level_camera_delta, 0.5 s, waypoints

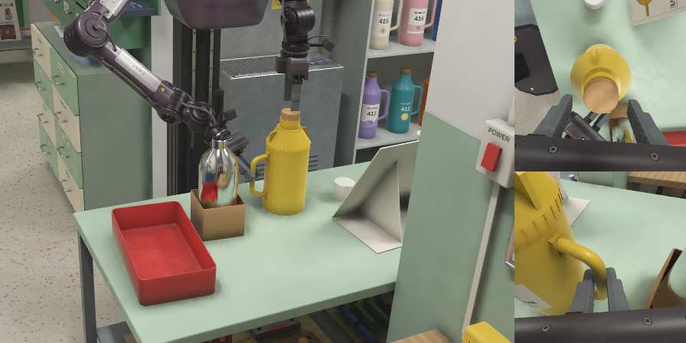R 32 812 1683, 70 55 -46, -56 1 -83, 13. L 120 623 1730, 0 100 0, 19 0 -98, 66. Base. Camera 924, 2 43 90, 100 -5 0

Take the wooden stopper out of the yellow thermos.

R500500500499500500487 L499529498500500500500 B500500500
